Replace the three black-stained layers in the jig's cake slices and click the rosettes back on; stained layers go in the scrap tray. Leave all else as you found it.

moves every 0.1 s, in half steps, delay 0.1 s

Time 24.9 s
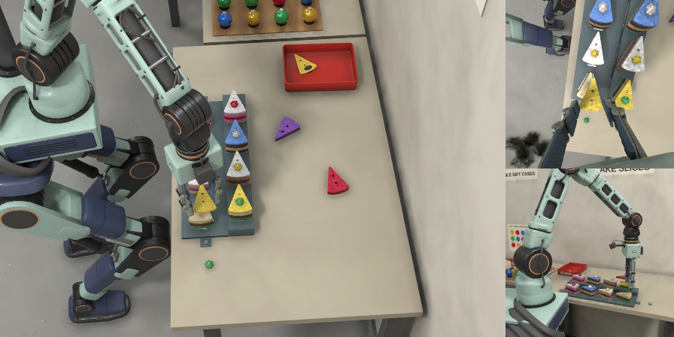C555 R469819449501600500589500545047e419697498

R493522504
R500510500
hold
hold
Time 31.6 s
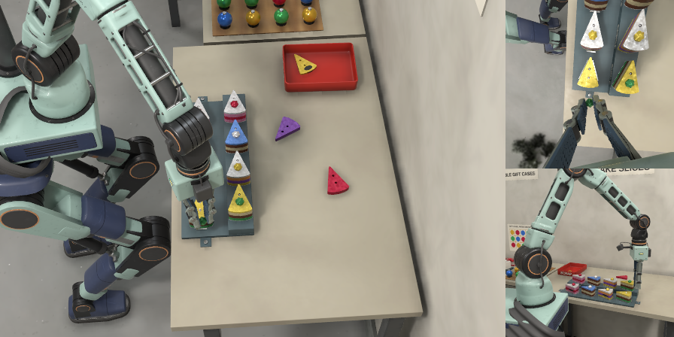C555 R470820442501600499591500540015e422698495

R493518536
R497516511
R498512501
hold
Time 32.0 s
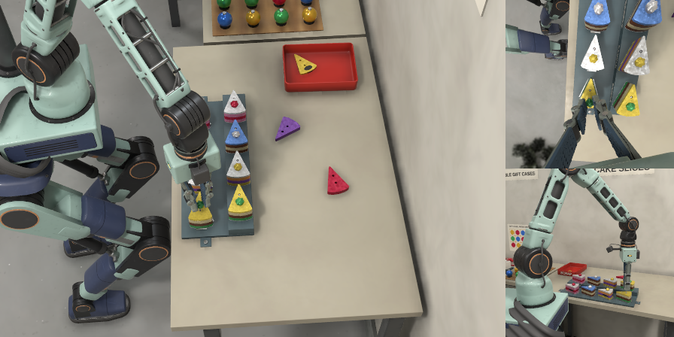C555 R469823451500600500591500540015e420697498

hold
hold
R502502499
R502506499
R500510500
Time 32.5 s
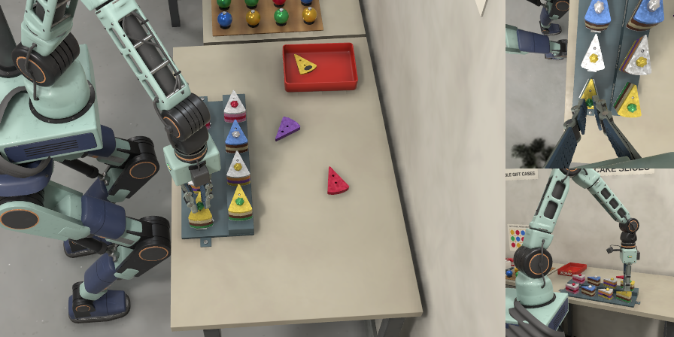C555 R469824451500600500592500540015e420697498

R500514500
R500516500
R500516500
R500516500
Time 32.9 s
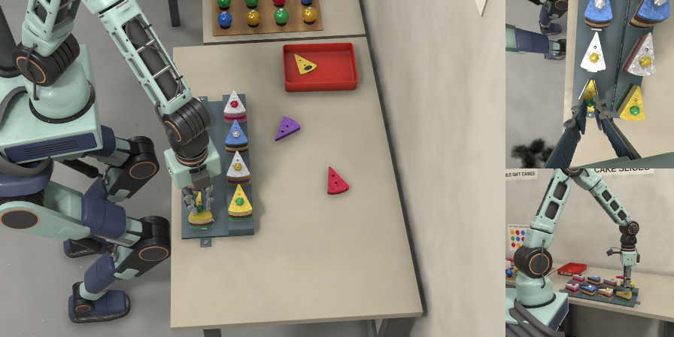C555 R468827451500600500592500540015e422698497

R502516499
R502516499
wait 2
R502508499
R502502499
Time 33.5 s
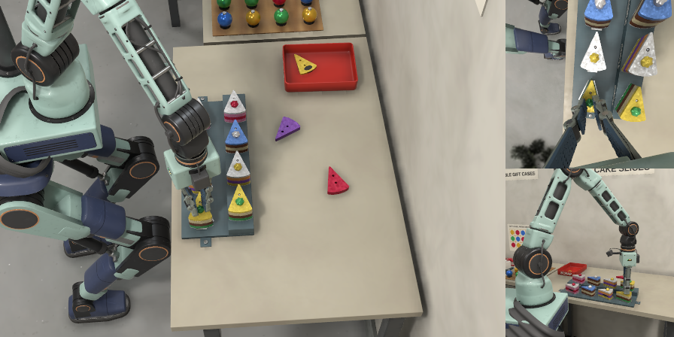C555 R468827451500600500592500540015e422698497

R502500499
R502498499
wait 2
R502496499500500500518
hold
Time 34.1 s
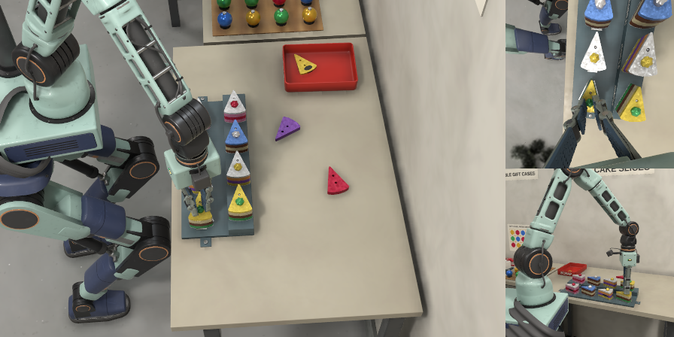C555 R468827451500600500592500540015e422698497

hold
hold
hold
hold
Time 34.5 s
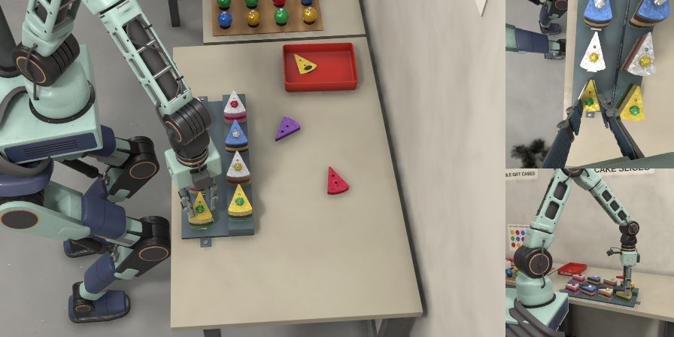C555 R469827451500600500592500540033e422698497

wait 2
R500486500
R500472504
R498466529
R496470558
